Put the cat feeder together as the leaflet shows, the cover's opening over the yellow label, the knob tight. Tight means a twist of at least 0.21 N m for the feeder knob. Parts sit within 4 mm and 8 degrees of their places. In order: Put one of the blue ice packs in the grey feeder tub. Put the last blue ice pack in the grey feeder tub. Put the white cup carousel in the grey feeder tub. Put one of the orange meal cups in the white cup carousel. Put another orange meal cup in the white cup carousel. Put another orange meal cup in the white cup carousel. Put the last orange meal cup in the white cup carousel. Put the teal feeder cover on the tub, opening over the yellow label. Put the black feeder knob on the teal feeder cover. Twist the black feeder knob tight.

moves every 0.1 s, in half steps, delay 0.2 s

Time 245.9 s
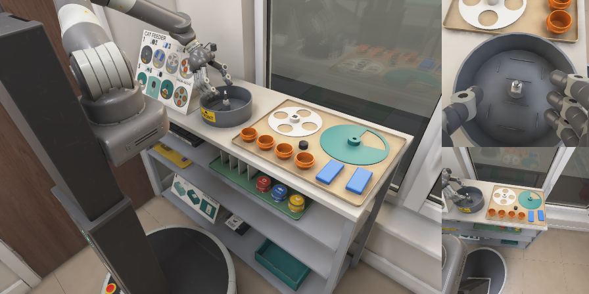C539 R483634507548581467438505421087t500444676i530553678m500554678r470554678e379526484

R548480446485464521500e534462496
R559486432481452526500m500504500e563440492
R563492426479448528500r500502500e592422485
R563496424479446528500i500501500
R564498427481446526500
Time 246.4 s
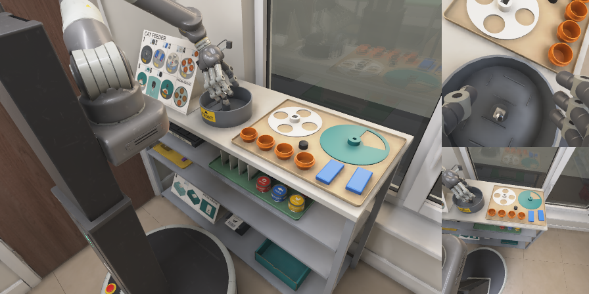C539 R494630494544585471468484407105t500435676i530563678m500563678r470563678e388516483

R563498426483446527500
R560500428484446525500
R560500430487446522500
R559500434487448522500e597464455
R559502434487448522500e587476461
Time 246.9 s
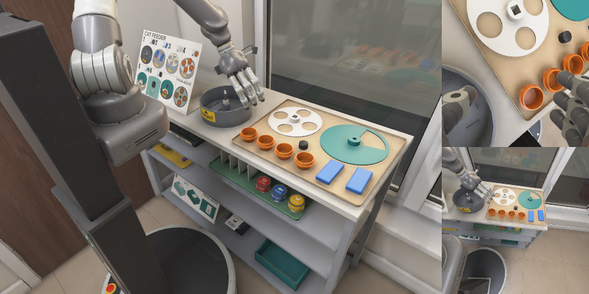C539 R511630474536590476525467409106t500435676i530563678m500564678r470563678e418497474

R556504435489448520500e579484463
R554504435490448518500e575486460
R557502433492448519500e576490458
R557504433492448519500e574494456
R556506435492448519500e573498453
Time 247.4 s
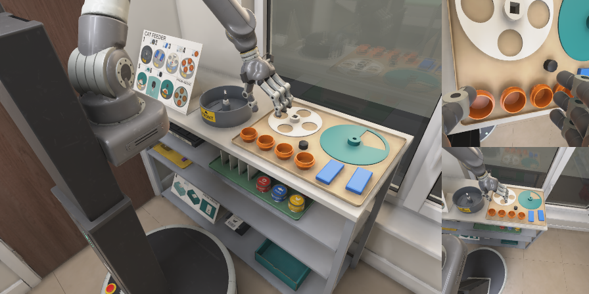C539 R527631456528594482571467438106t500434676i530563678m500564678r470563678e442491463

R556504437494448517500e568502454
R554506437494446515500e566506456
R554508437494446515500e564508454
R554508437497448514500e565508443
R554508437497448514500
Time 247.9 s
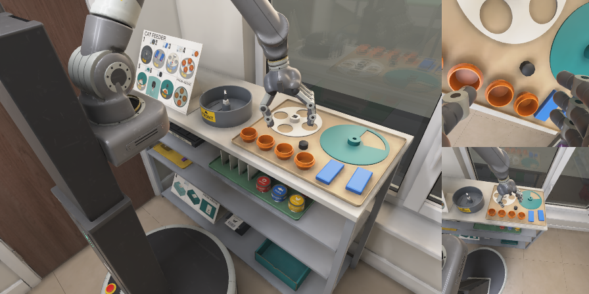C539 R543633439520597487596478484106t500434676i530563678m500564678r470563678e462491451

R554508437499446512500
R556508435499446512500
R560510430499442512500
R562514428501438513500
R563516424501438513500
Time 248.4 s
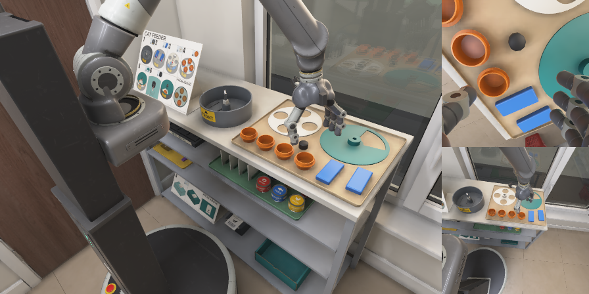C539 R558636421512599493593491535106t500434676i530563678m500564678r470563678e480495433

R563518424502438511500
R562522430504438509500
R556524435506444508500
R543528448505458505500
R528526468503472503500
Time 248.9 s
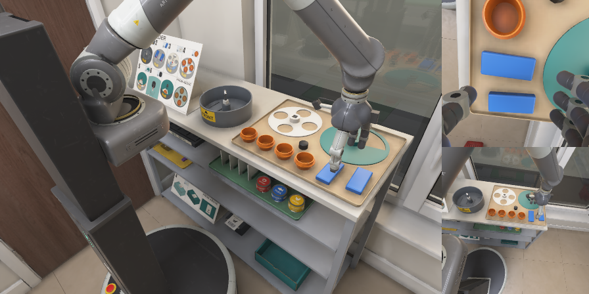C539 R575641401503600499558499582106t500434676i530563678m500564678r470563678e497507411

R513516487
R503504497500496498500
hold
hold
R500516502498502500500
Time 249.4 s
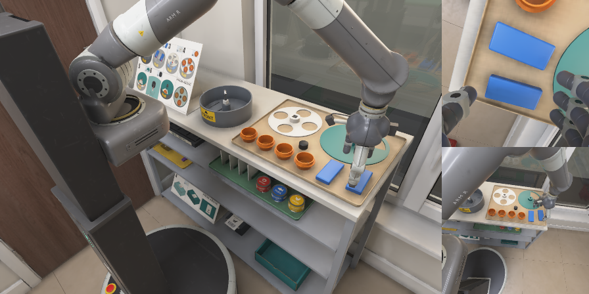C539 R580645395500600502542498591106t500434676i530563678m500564678r470563678e503515402

R500532502
R500540502498502500500
R500540500
R500534500
R500524500
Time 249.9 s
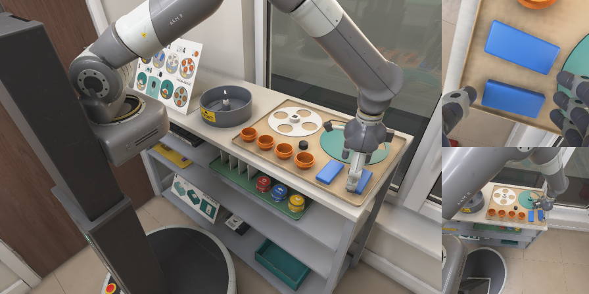C539 R580652396500600501543499590106t500434676i530563678m500564678r470563678e505518403

R500510500
hold
hold
R500500500t500504500i500496500m500496500r500496500
Rt500505500i500490500m500490500r500495500
Ri500496500m500495500r500495500
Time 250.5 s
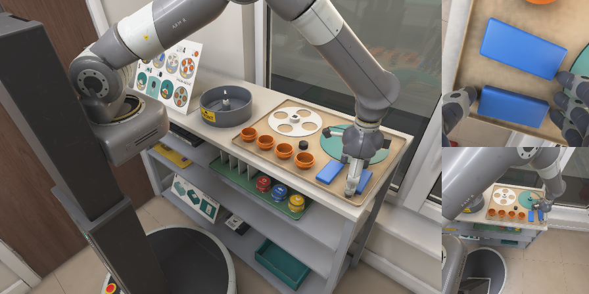C539 R580657396501600501543499590106t500435676i530563678m500564678r470563678e506522403

Ri500495500m500495500r500495500
Ri500497500m500497500r500495500
Rt500502500r500495500
Rt500503500r500499500
Rt500505500i500498500m500498500r500497500
Rt500518499i500492500m500491500r500491500
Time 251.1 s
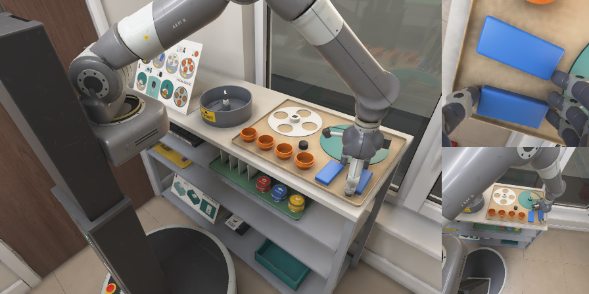C539 R580657396501600501543499590093t500439676i530555678m500555678r470556678e506522403

Rt500529497i500485499m500485499r500484499
R500498500t500528497r500482499
R500490500t500523497i500488499m500489499r500478499
R500482500t500516498i500495499m500495499r500478499
R500476500t500509499i500501500m500499500r500481500
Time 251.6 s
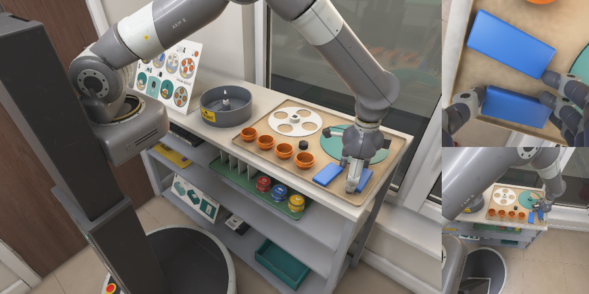C539 R580656396501600501543499590072t500448676i530542678m500543678r470561678e506522403

R498474500t500506499i500505500m500502500r500482500
R500482500t500504500i500506501m500504501r500484500
R500492500t500503500i500505501m500505501r500485500
Rt500502500i500504500m500505500r500486500
Ri500503500r500487500
